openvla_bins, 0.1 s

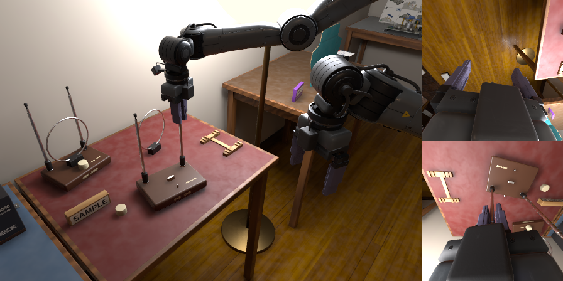R -97 -70 940, 0 82 57, -51 49 -71, 16. L 213 68 642, 0 83 56, -42 -51 75, 94. Base. Camera 698, 0 -83 -56

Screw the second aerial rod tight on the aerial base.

128 128 128 129 95 105 44 128 128 128 128 128 128 255 128 128 128
